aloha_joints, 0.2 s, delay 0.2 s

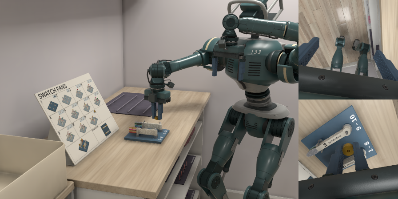R joints 75 26 -67 73 72 -102 -147, 558 -165 892, -1 0 -100, -16 99 0, 20. L joints 124 29 -101 88 -61 98 -122, 459 122 1107, 0 0 -100, 0 -100 0, 110. Torso joints 337. Base. Camera 1706 894 1399, -69 -67 -26, -70 72 0
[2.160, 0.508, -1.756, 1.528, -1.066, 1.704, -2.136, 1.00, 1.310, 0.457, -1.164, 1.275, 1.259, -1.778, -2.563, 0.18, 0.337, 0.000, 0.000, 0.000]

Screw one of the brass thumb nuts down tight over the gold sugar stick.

[2.160, 0.508, -1.756, 1.528, -1.066, 1.704, -2.136, 1.00, 1.350, 0.290, -1.195, 1.017, 1.217, -1.714, -2.708, 0.00, 0.337, 0.000, 0.000, 0.000]
